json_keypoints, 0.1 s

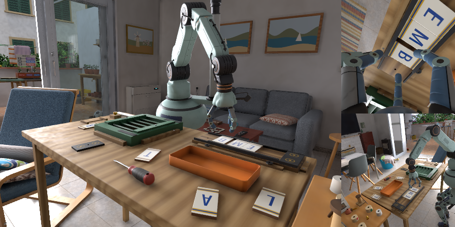R 294 385 83, -17 5 -98, 96 -22 -17, 75, tips 0 -45 146, 40 24 147, -39 23 146. Base. Camera 1191 591 319, -87 -45 -21, -47 88 3
{"arm": {"points": [314.3, 378.6, 201.3, 248.4, 395.1, 91.4, 340.0, 374.2, 74.8], "thumb": [0.0, -45.2, 146.2], "index": [40.2, 23.6, 146.9], "middle": [-39.0, 23.0, 146.4]}, "base": [0.0, 0.0, 0.000]}

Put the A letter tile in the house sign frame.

{"arm": {"points": [314.7, 379.9, 216.3, 248.9, 396.0, 106.5, 339.7, 375.3, 89.8], "thumb": [0.0, -45.3, 146.3], "index": [39.8, 22.9, 147.1], "middle": [-38.9, 22.9, 146.6]}}
